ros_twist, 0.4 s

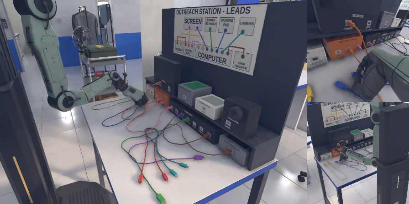R 551 176 19, 35 28 -89, 63 -78 0, 1, tips 23 41 128, 26 68 131, 8 53 87, -13 49 77. Camera 172 -937 566, 35 84 -42, 92 -39 -1

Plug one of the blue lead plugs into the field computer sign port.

twist: {linear: {x: -0.137, y: -0.026, z: 0.105}, angular: {x: -0.11, y: 0.16, z: -0.47}}
gripper: {position: 0.000}
thumb: {thumb_x: 0.003, thumb_y: 0.009, thumb_z: -0.006}
index: {index_x: 0.004, index_y: -0.010, index_z: -0.008}
middle: {middle_x: 0.000, middle_y: 0.000, middle_z: -0.009}
ring: {ring_x: 0.000, ring_y: 0.000, ring_z: -0.006}
